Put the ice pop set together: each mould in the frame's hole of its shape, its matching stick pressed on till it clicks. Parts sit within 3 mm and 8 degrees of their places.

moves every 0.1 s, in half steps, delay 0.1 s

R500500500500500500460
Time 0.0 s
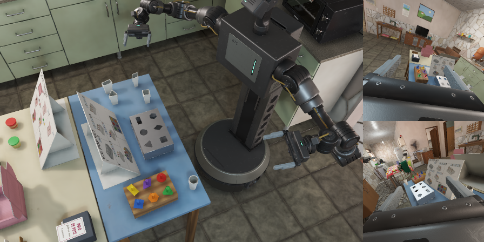C555 R446793577493507400400505507110e507809672 L581760398402507483482488598110e680806424

R501500486502502499460
R503500466503504498460
R503502435509508495460
R502504410515516493460
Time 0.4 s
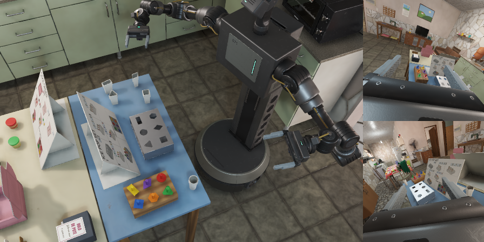C555 R447793570491510401401506510077e505809670 L581760398402507483482488598110e680806424

R501506392520522490471
R496504385523524488500
R489504397521522488500
R482504415519520489500e421446454
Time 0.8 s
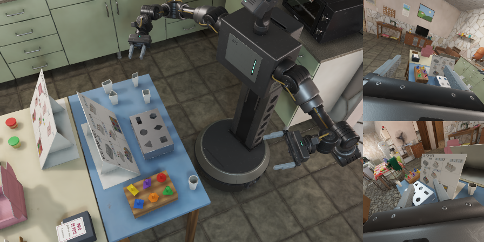C555 R446795547477526406404511526048e491800665 L581760398402507483482488598110e680806424

R476506433515518491500e431480439
R462502453515518493500e438500428
R443504471516516492500
R424502506518518491500
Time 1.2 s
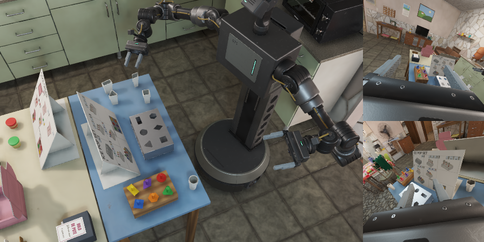C555 R439795539470536412408513537048e479798652 L581760398402507483482488598110e680806424

R413506541522522489500
R412508571523524488500
R416510585523524488500
R424526588523524488500
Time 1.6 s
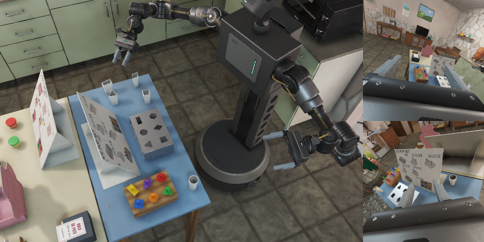C555 R422797550461550423415513551048e475790651 L581760398402507483482488598110e680806424

R430548582523526488500
R441574568525526487500
R450594556525526487500
R460610543525524487500
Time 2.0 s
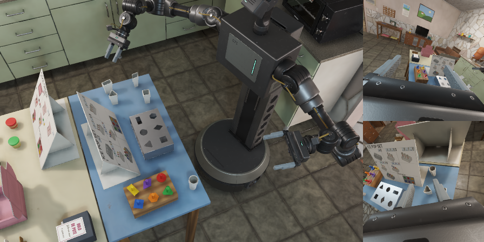C555 R409812565454567441428510568048e474788651 L581760398402507483482488598110e680806424

R470618532525524487500
R479622524525526487500
R487620517525526487500
R491610512520522490500
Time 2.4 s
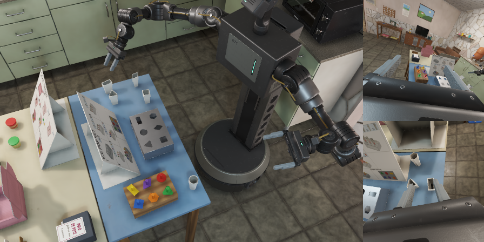C555 R405832569452577459439505579048e472794645 L581760398402507483482488598110e680806424

R494592506515516493500
R498568504510510497500
R500542500506504499500
R501522502
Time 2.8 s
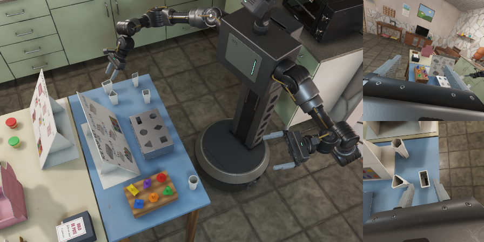C555 R404847570452582469445500584048e472799641 L581760398402507483482488598110e680806424

hold
R500500500
hold
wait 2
R491514493
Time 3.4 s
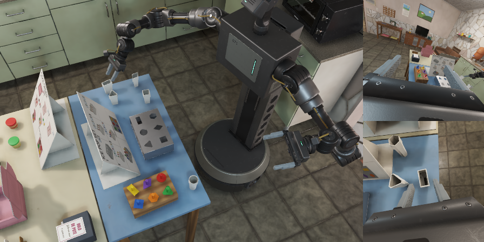C555 R404848570452582469445500584048e472799641 L581760398402507483482488598110e680806424

R482530490500502500500
R476542484
R475542485
R480534486
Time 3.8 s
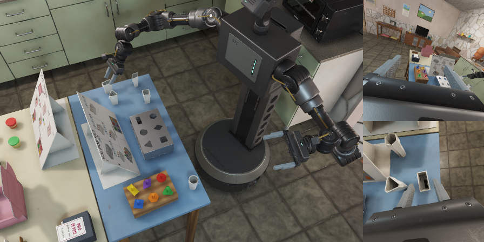C555 R400854567452582469446500584048e472803637 L581760398402507483482488598110e680806424

R486522492
R493510497
hold
hold
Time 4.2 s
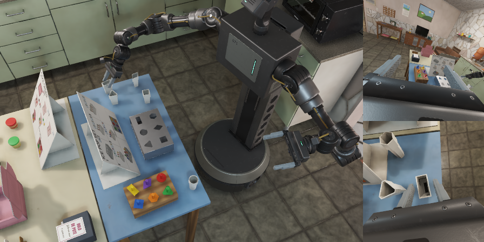C555 R398857566452582469446500584048e471804635 L581760398402507483482488598110e680806424

R502500499500500500468
hold
R500500500
hold
hold
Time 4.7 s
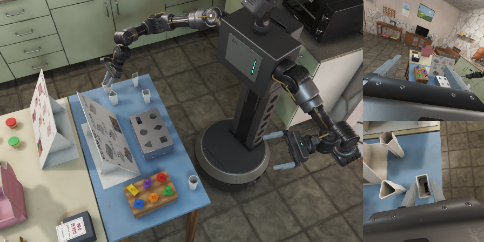C555 R399857566452582469446500584027e471805635 L581760398402507483482488598110e680806424

hold
R500496500
R502478499500498500500
R502452499500492500500
R505426492500480500500
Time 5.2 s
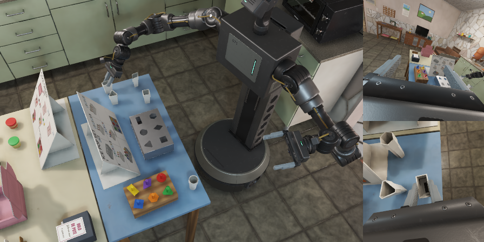C555 R399853566452582468444500583027e471803636 L581760398402507483482488598110e680806424

R509410483500468500500
R512408469500462500500
R518414456499460498500e474450480
R527432437499458498500e473452470
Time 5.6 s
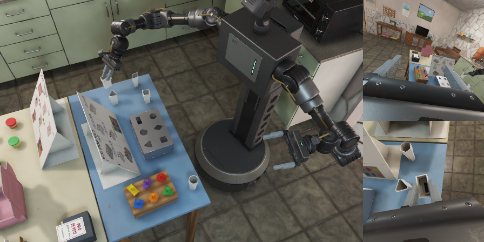C555 R401836561461582458427500568027e467794634 L581760398402507483482488598110e680806424

R535452426500458500500e474452469
R539474414500458500500e476456463
R541488413500458500500e479470457
R546496409499458498500e481478453
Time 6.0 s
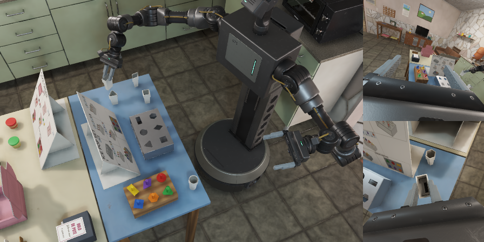C555 R407830548472582450412500548027e462786627 L581760398402507483482488598110e680806424

R551498411499458498500e483486449
R554500416500458500500e485490448
R561498419500458500500e488490449
R566500423500458500500e488480453
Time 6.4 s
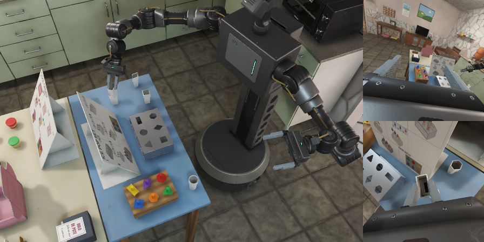C555 R419830529490582444402500518027e459784617 L581760398402507483482488598110e680806424

R568498427500458500500e489472455
R571500432500460500500e491480454
R575498434500460500500e493488450
R578502436499458498500e493482450
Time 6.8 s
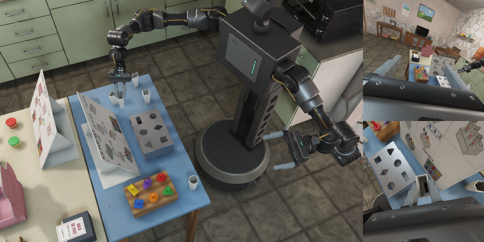C555 R430830516503582443400500494027e457780607 L581760398402507483482488598110e680806424

R578504439499458498500
R570510446500464500500
R563518453500472500500
R541522471500484500500
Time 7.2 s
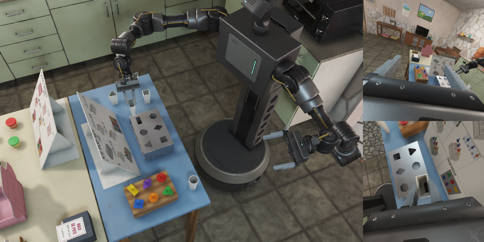C555 R445831505518582446405500468027e456778597 L581760398402507483482488598110e680806424

R521520485
R505512497498498501500
hold
hold
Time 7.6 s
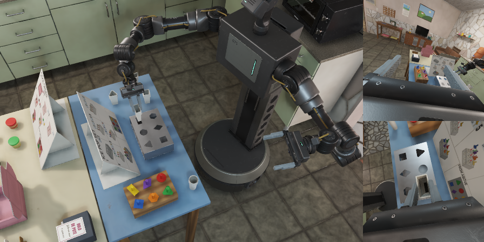C555 R449835502521582446407499463027e457780596 L581760398402507483482488598110e680806424

hold
hold
R499520498
R499542498
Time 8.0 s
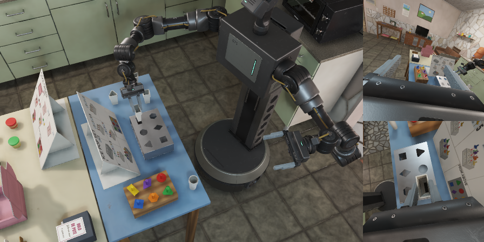C555 R449835502521582446407499463027e457781596 L581760398402507483482488598110e680806424

R499560498
R499562498500498500500
R500564500
R501562502500500500500
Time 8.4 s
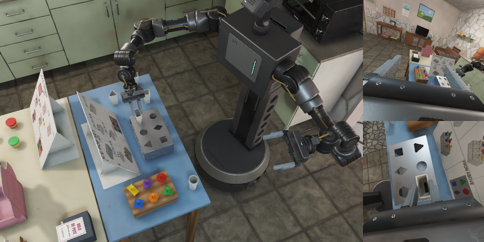C555 R449846501521582447407500462027e458787595 L581760398402507483482488598110e680806424

R499548503
R501534502
R500516500
hold
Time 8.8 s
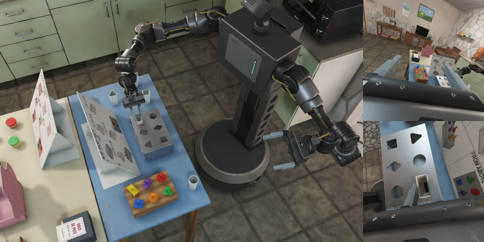C555 R449854502521582446407500463027e459790595 L581760398402507483482488598110e680806424

hold
hold
hold
R498500501
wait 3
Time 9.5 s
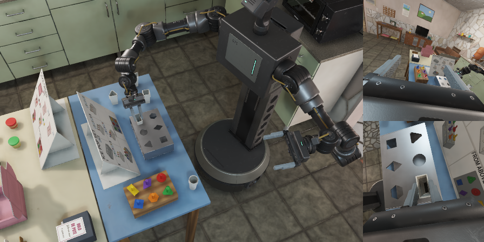C555 R449854502521582446407500463027e459790595 L581760398402507483482488598110e680806424

R500500500
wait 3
R500500500500500500535
hold
hold
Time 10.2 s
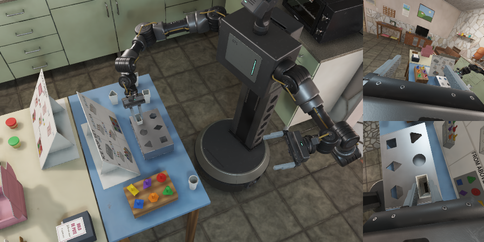C555 R449854502521582446407500463049e459790595 L581760398402507483482488598110e680806424

hold
hold
hold
R499496503
R496482512
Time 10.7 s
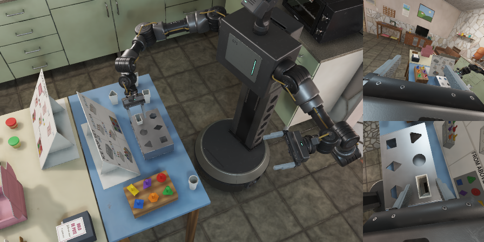C555 R449854502521582447407500463062e459790595 L581760398402507483482488598110e680806424

R491466524500502500500
R485452533500514500500
R481448535500526500500
R478456534500536500500
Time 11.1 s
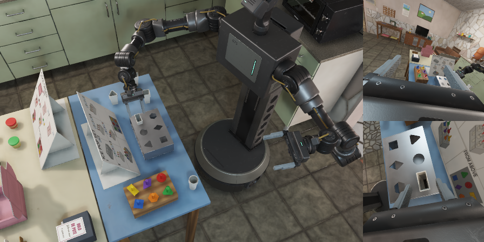C555 R446846507516582445404500471062e458787602 L581760398402507483482488598110e680806424

R478464534500540500500
R476470533500542500500
R476472533500542500500
R475478536499542498500
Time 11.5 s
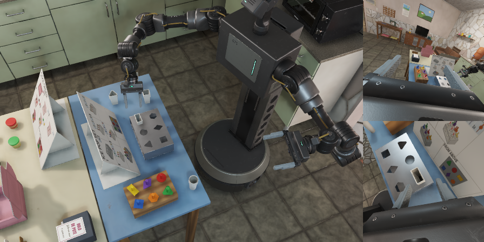C555 R442840513501582443400500498062e458786612 L581760398402507483482488598110e680806424

R473482540498542501500
R471486541500542500500
R471488541500540500500
R469488542500540500500
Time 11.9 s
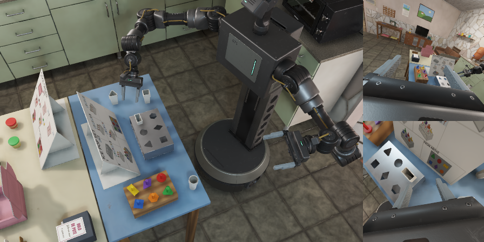C555 R435836522483582445404500529062e460785619 L581760398402507483482488598110e680806424

R470492544500542500500
R469496542500542500500
R469498542500540500500
R468500545500540500500
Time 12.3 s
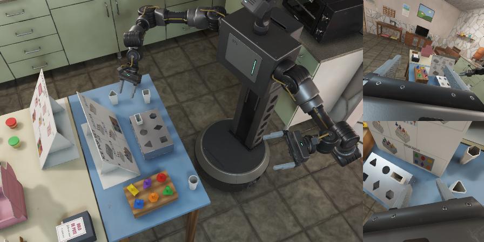C555 R430836530470581450414500552062e461784624 L581760398402507483482488598110e680806424

R470502544500542500500
R470506544500542500500
R470508544501542502500
R470512544501542502500
